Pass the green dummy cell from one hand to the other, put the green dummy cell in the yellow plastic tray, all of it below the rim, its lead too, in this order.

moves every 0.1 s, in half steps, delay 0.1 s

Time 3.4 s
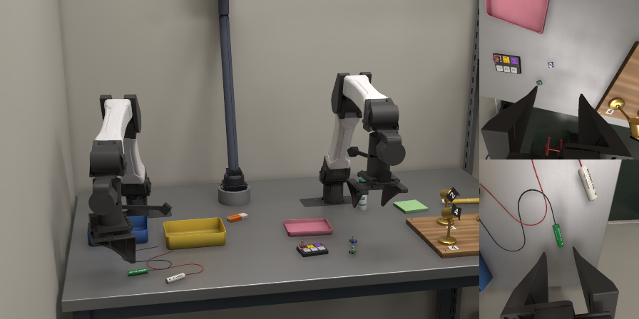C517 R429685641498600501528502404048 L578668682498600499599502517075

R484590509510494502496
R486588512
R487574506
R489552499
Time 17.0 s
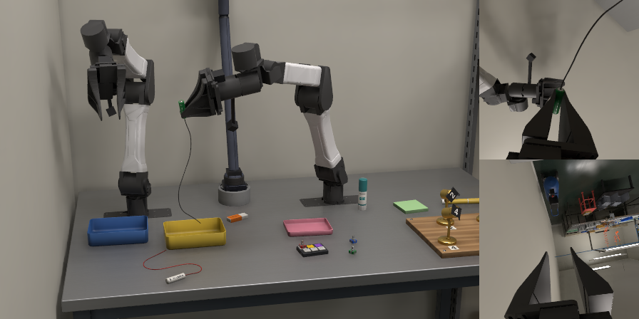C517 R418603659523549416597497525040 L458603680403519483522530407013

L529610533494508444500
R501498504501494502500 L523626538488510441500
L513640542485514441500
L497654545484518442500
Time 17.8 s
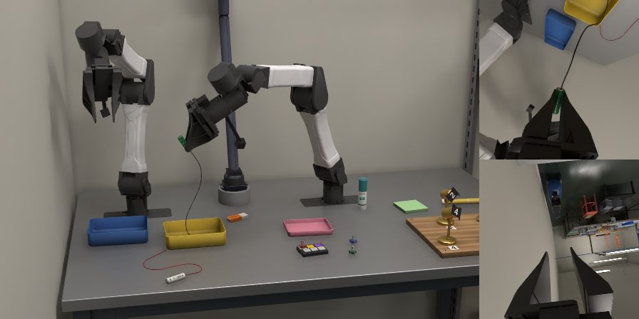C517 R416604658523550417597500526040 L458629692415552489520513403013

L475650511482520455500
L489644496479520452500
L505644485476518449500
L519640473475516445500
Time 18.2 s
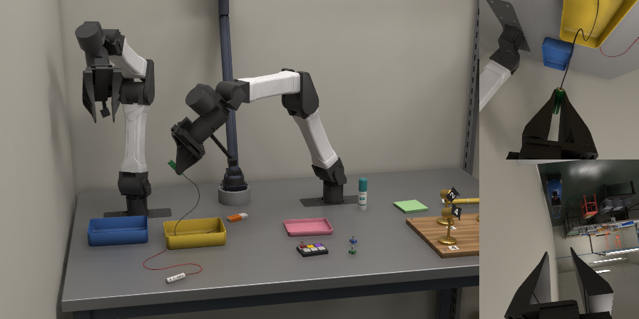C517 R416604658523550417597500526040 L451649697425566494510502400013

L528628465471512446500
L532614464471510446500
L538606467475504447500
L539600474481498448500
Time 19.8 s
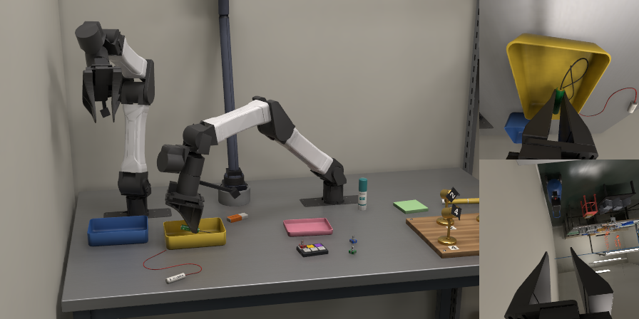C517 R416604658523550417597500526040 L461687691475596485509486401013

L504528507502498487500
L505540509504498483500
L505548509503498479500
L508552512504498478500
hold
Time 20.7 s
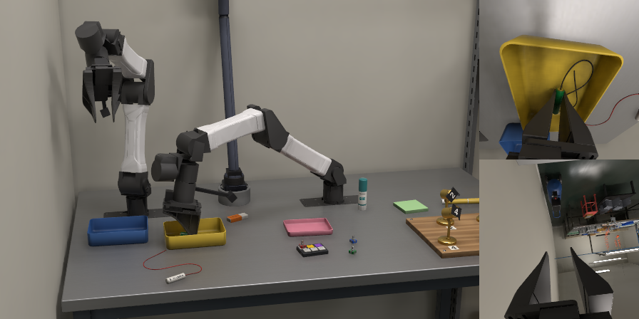C517 R416604658523550417597500526040 L461692692482597486508487401013

L499500498500500500500
hold
hold
hold
L500500500
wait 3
L500500500500500500512
hold
hold
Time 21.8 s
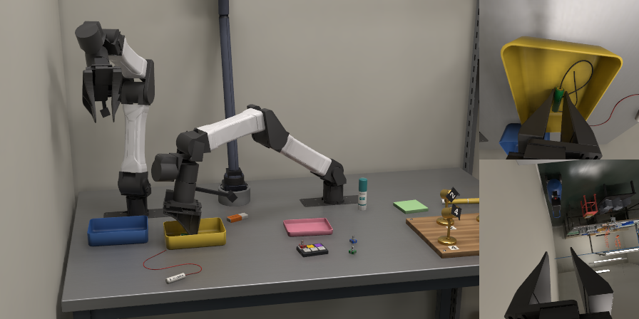C517 R416604658523550417597500526040 L461692692482597486508487401024

hold
L498498501
L497472500493498504500
L494440500486498515500
L498400504480496526500
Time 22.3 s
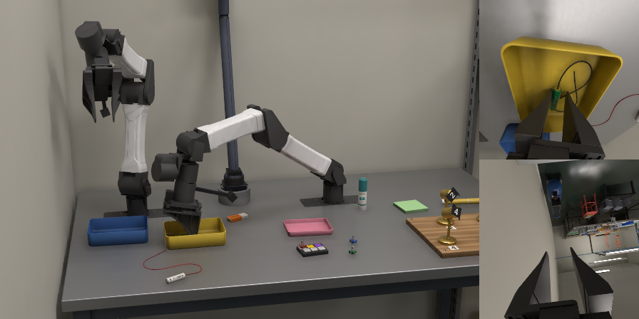C517 R416604658523550417597500526040 L461692692482597486508487401025

L505360509472496535500
L510334515469498543500
L516330521466498546500
L527352527469498543500
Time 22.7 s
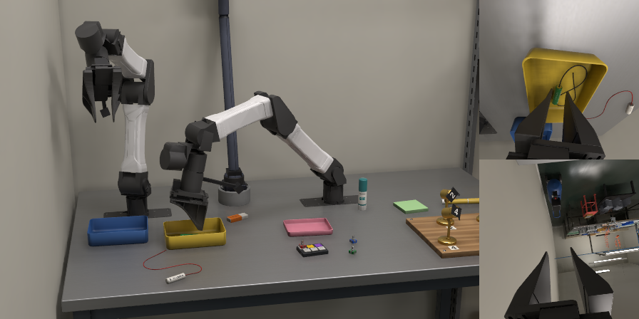C517 R416604658523550417597500526040 L466682694477595481509483402025

L535384531474496537500
L532414528478496530500
L527434522481496527500
L515448514484496522500
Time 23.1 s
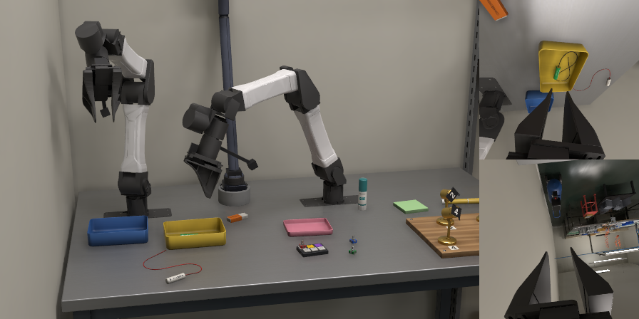C517 R416604658523550417597500526040 L472664700461588471512474404025

hold
hold
hold
hold
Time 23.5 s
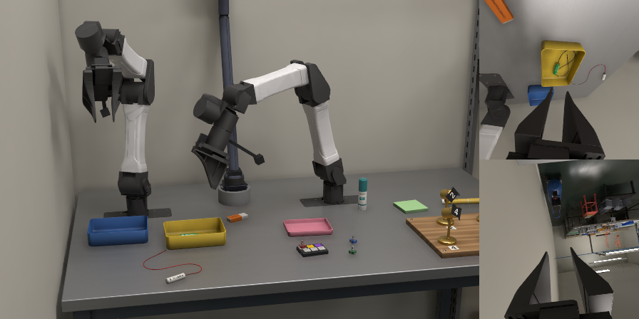C517 R416604658523550417597500526040 L475659702456584467514470406025

hold
hold
hold
hold
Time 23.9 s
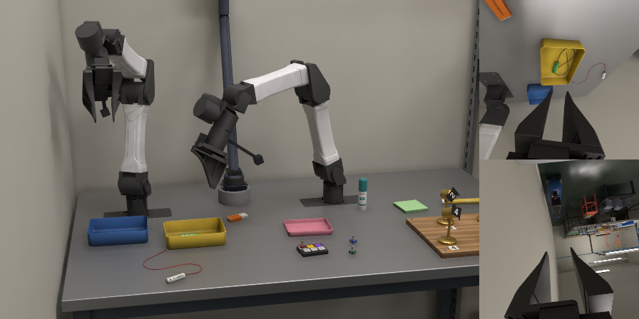C517 R416604658523550417597500526040 L474659702456583467514470406025

hold
hold
hold
hold
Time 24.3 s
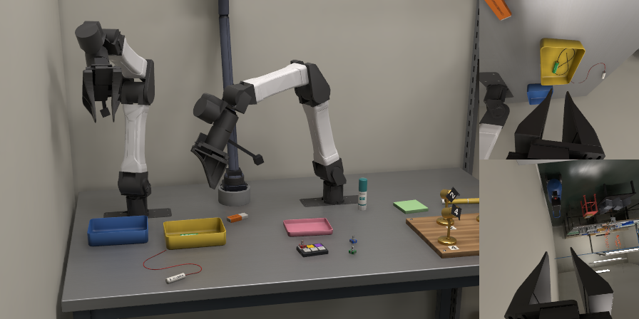C517 R416604658523550417597500526040 L474659702456583467514470406025

hold
hold
hold
hold
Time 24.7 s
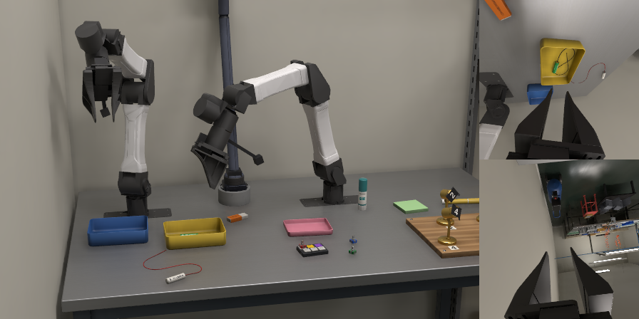C517 R416604658523550417597500526040 L474659702456583467514470406025

done
